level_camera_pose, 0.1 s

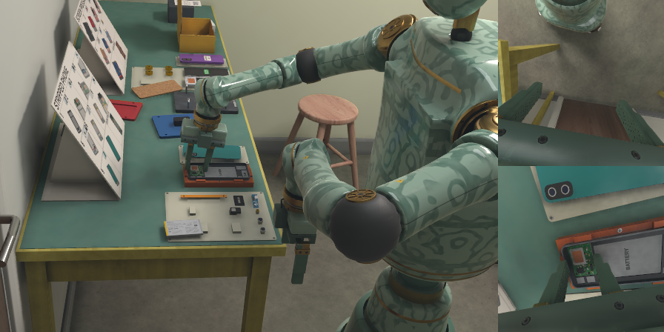R -62 826 1381, -14 99 -2, 98 14 14, 37. L 150 740 926, 0 100 -1, 10 -1 -99, 110. Base. Camera 859, 5 51 86, 100 -9 0
R485707595486599498598514514037 L537685481500600499510499401110 B500500500

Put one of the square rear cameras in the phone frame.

R485706595486599498598514514037
